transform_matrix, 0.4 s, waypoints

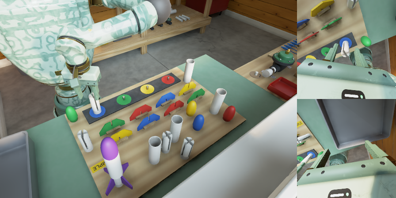R 477 -254 249, 0 0 -100, 0 -100 0, 110. L 392 74 155, -1 0 -100, -51 -86 0, 51. Base. Camera 910 68 620, -63 30 -71, 43 90 1
right matrix: 1.000 0.001 -0.002 0.477 0.001 -1.000 -0.002 -0.254 -0.002 0.002 -1.000 0.249; gripper: 0.110
left matrix: 0.859 -0.511 -0.009 0.392 -0.511 -0.859 0.004 0.074 -0.009 0.001 -1.000 0.155; gripper: 0.051
base: 0.000 0.000 0.000

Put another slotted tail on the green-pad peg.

right matrix: 1.000 0.001 -0.002 0.478 0.001 -1.000 -0.002 -0.254 -0.002 0.002 -1.000 0.249
left matrix: 0.803 -0.596 -0.004 0.511 -0.596 -0.803 0.004 0.015 -0.005 -0.001 -1.000 0.126
